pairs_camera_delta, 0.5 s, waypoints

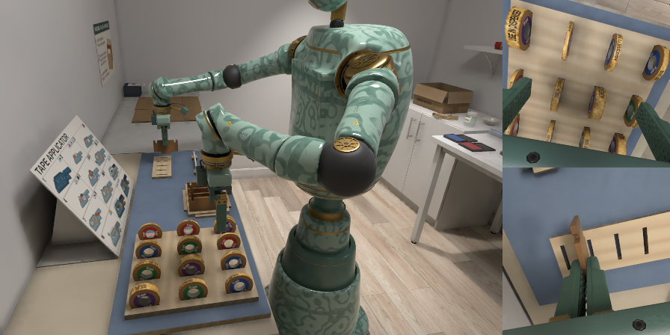R -341 -101 1346, -4 90 44, 21 43 -88, 4. L -79 102 790, -4 90 42, 23 42 -88, 110. Base. Camera 602, 4 -90 -43

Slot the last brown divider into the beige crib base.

R: position x=+125 y=+70 z=-137 rotation rx=-0.2 ry=+0.2 rz=-0.4 grip=-4 | L: position x=+0 y=+0 z=+0 | base forward=+0 left=+0 turn_left=+0.0
